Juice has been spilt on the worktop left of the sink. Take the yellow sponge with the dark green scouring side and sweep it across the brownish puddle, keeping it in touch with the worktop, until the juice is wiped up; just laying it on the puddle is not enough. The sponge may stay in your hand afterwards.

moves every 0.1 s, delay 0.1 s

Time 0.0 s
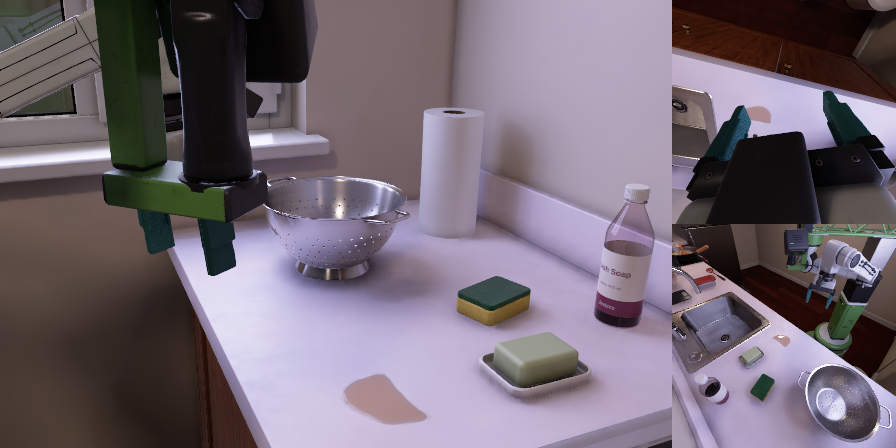C519 R463563402510600501427507568094e383540395

hold
R503501502500497500500e499495500
R509502506500491499500e501486500
R517504512500483498500e506483503
R525507516500476497500e513489508
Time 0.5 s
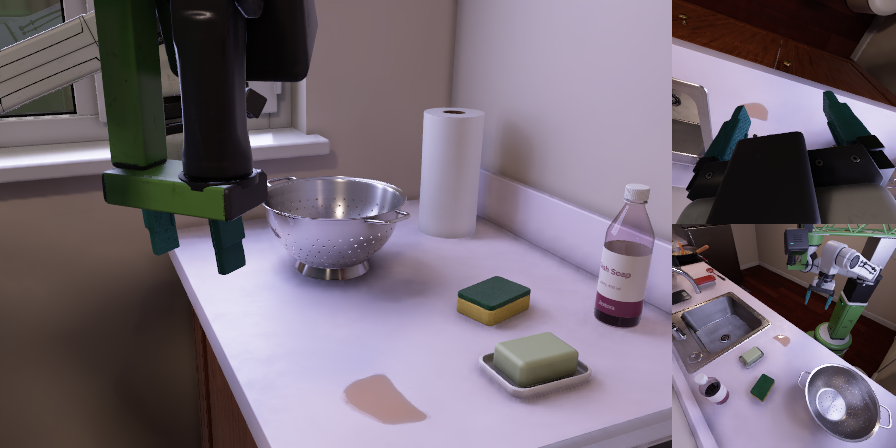C519 R467564404511599502419507558094e384535395

R530508520499471496500e520495512
R532509522499469496500e521497513
R533509523499468495500e524498513
R533509522499468495500e525501513
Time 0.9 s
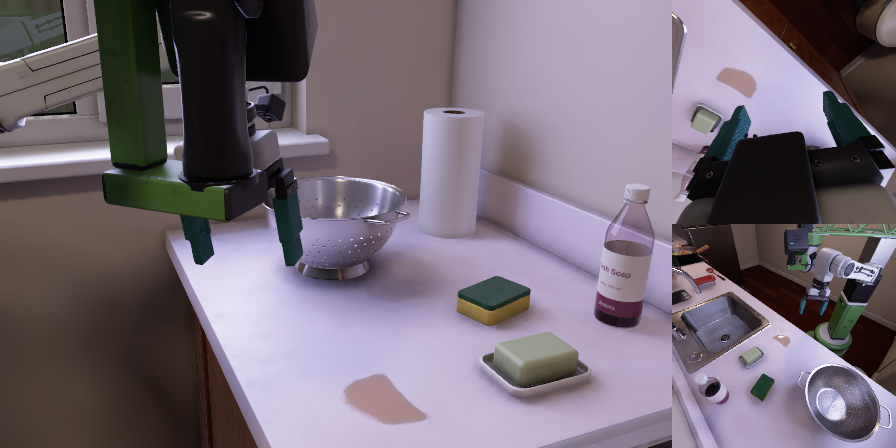C519 R480567413514599506402513518094e393534400

R533509522498468494500e525503512
R533509522498468494500e525502511
R533510523498468494500e524503510
R533509523498468493500e527504510
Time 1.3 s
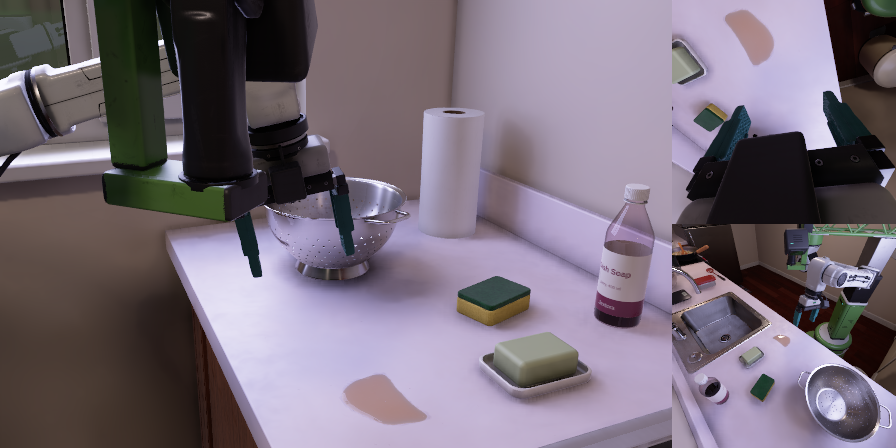C519 R494571422518598510406521472094e404534405

R533509523497468493500e526507509
R534509522497469492500e529513509
R533509522496469492500e529514508
R533508522496468492500e527509506
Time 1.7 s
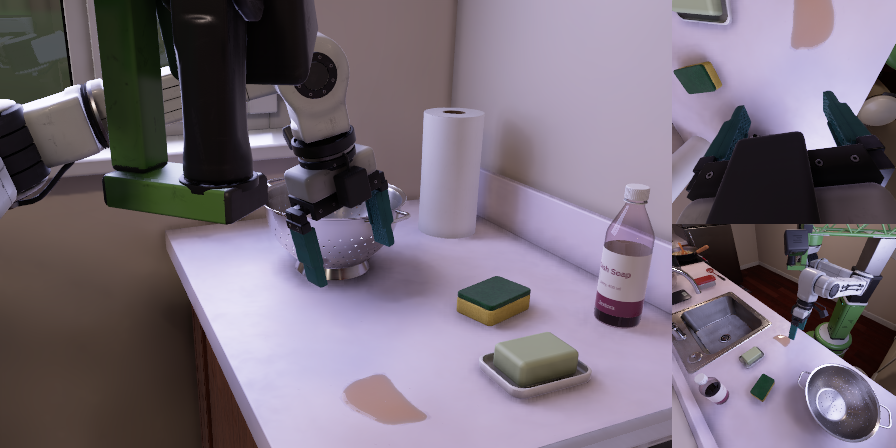C519 R508575432523596515431526432094e416539409

R533509523496468492500e528507506
R533509523496469491500e528505504
R533509522495469491500
R533509522495469490500
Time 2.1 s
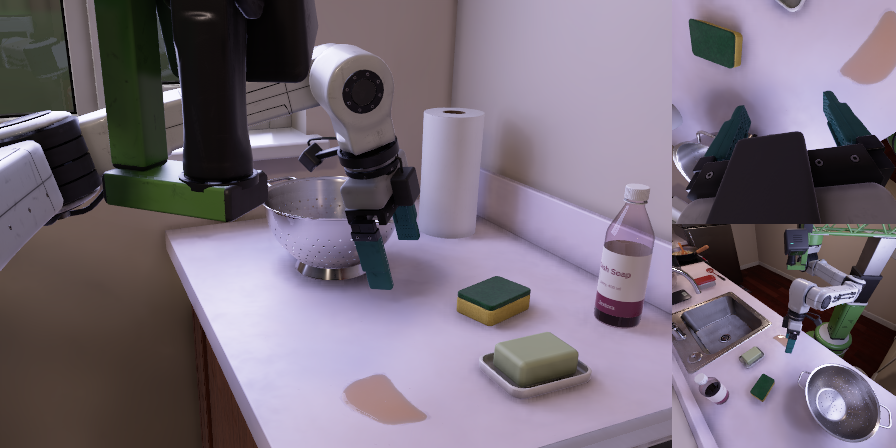C519 R522579441526595519472526408094e428541411

R533509522495470490500
R533508523494470490500
R533508523494470490500
R533509522494470489500e530504498
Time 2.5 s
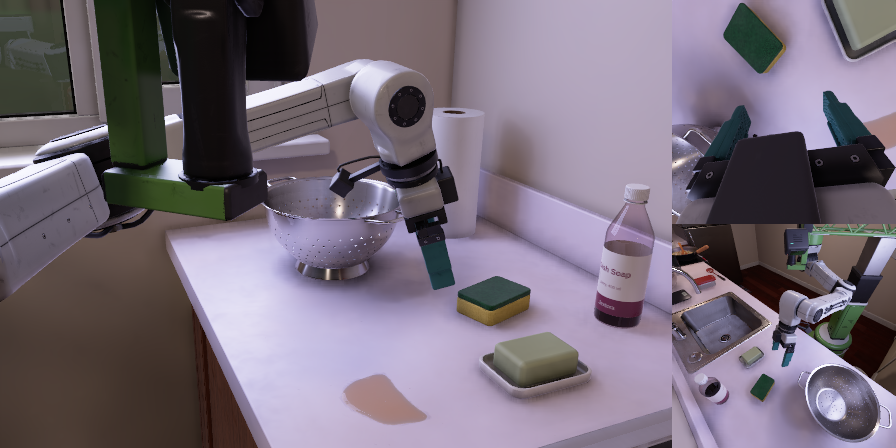C519 R536583451530593523518518403094e442545411

R532508522494470489500
R531508522494472489500
R526507518494477490500
R519505513496483492500
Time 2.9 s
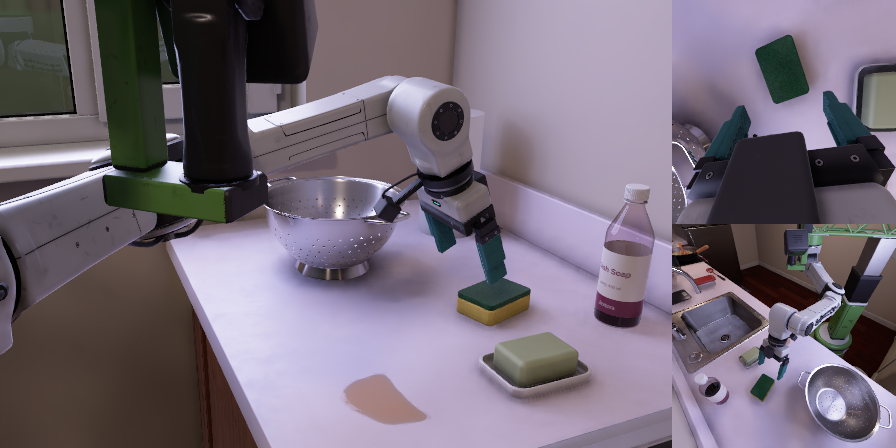C519 R549587459534590527556504417094e455546409

R511502507498489495500
R505500503
hold
hold
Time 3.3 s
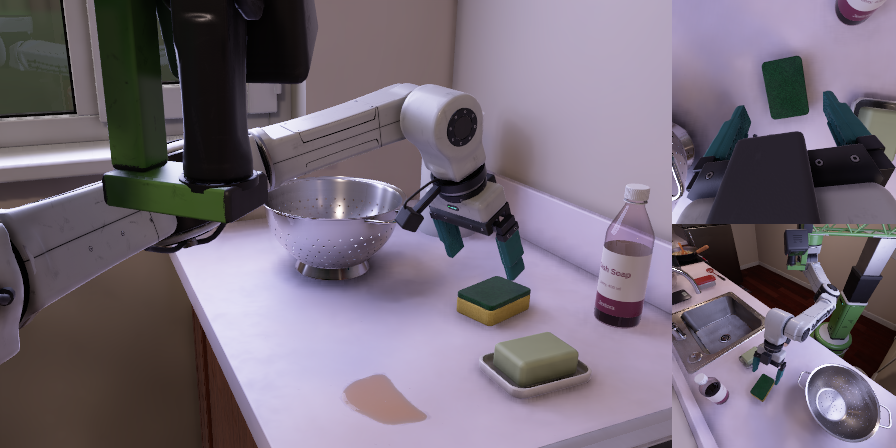C519 R552588461535589529564500423094e458547408

hold
hold
R502506501
R504513503
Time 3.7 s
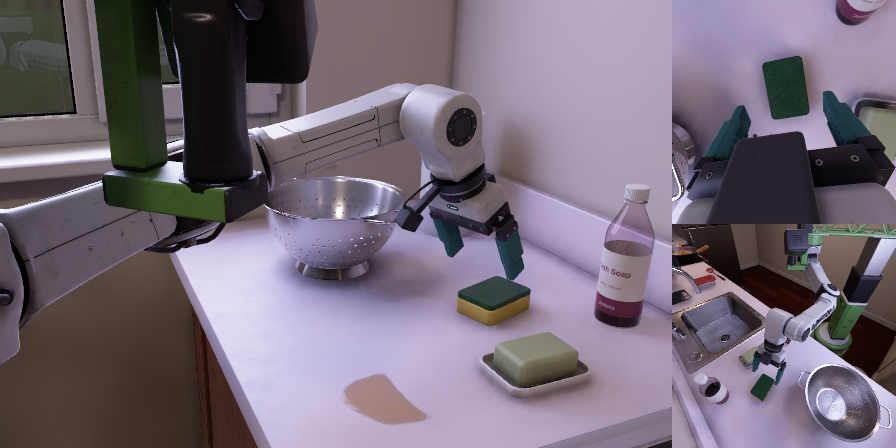C519 R552588462535589529564500423094e458547408

R507519504
R508522505
R509524505
R508524505
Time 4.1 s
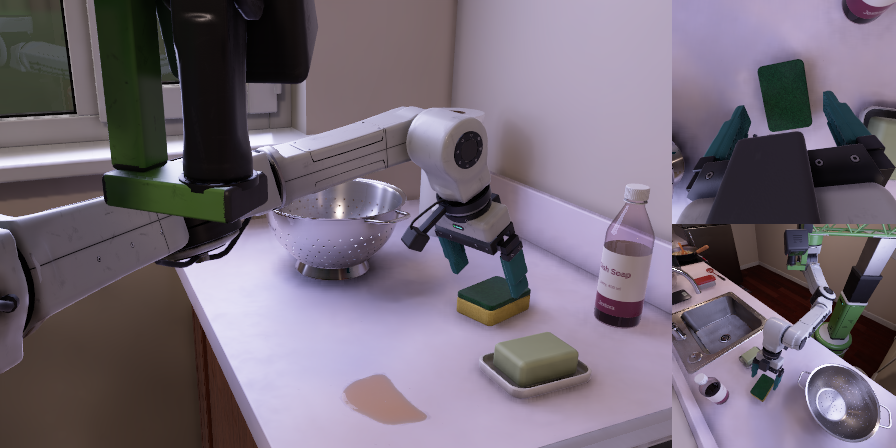C519 R555597464535589528564500423094e463552407

R507520504
R505516504
R503508502500500500500
hold
